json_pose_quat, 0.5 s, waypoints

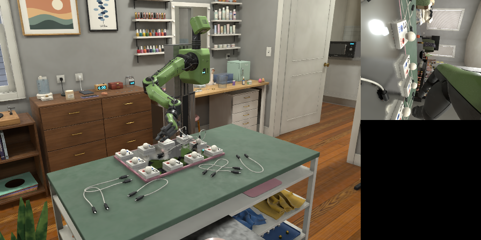R 404 -768 939, -21 -83 -52, 95 -31 11, 12, tips 15 28 125, 15 66 126, 6 44 74, -10 40 66. Base. Camera 1286 -1674 1415, -61 73 -29, 77 64 -2
{"arm": {"position": [0.404, -0.768, 0.939], "rotation": [0.327, 0.721, 0.490, -0.365], "gripper": 0.012, "thumb": [0.015, 0.028, 0.125], "index": [0.015, 0.066, 0.126], "middle": [0.006, 0.044, 0.074], "ring": [-0.010, 0.040, 0.066]}, "base": [0.000, 0.000, 0.000]}

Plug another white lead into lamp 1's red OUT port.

{"arm": {"position": [0.404, -0.767, 0.905], "rotation": [0.330, 0.720, 0.488, -0.367], "middle": [0.006, 0.043, 0.074]}}
